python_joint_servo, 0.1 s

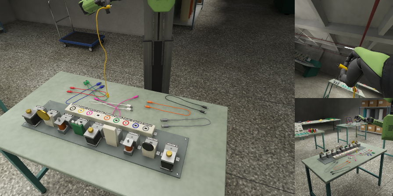R joints 7 68 132 -38 80, 554 -293 573, 87 18 -46, 48 -14 86, 1, tips 20 35 106, 18 58 109, 6 45 63, -10 44 56. Torso joints 857. Base. Camera 1412 -138 796, -75 2 -66, 4 100 -1
arm.servo_j([0.130, 1.184, 2.307, -0.669, 1.402])
arm.gripper.move(0.001)
arm.move_thumb(0.020, 0.035, 0.106)
arm.move_index(0.018, 0.058, 0.109)
arm.move_middle(0.006, 0.045, 0.063)
arm.move_ring(-0.010, 0.044, 0.056)
torso.move(0.857)
base.move(0.000, 0.000, 0.000)

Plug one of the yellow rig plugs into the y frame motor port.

arm.servo_j([0.093, 1.267, 2.271, -0.495, 1.268])
arm.gripper.move(0.000)
arm.move_thumb(0.021, 0.043, 0.102)
arm.move_index(0.019, 0.051, 0.104)
arm.move_middle(0.006, 0.044, 0.063)
